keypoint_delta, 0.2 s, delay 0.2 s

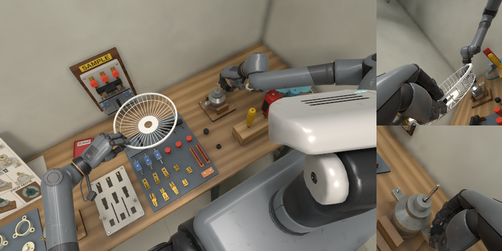R 104 828 658, 0 100 0, -74 0 67, 14, tips 16 30 123, 25 61 124, 6 60 124, -14 43 56. L -278 698 338, 43 73 53, -47 69 -56, 0, tips 17 -42 123, 24 -54 124, 6 -51 124, -14 -43 57. Base. Camera 928, -8 87 50, 100 9 0

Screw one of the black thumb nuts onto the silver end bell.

R500499501489500509511500491t506538482i498480492m500483491r500499501 L500500500498503498503497503t509454468i497532478m501527480r500500500 B500500500
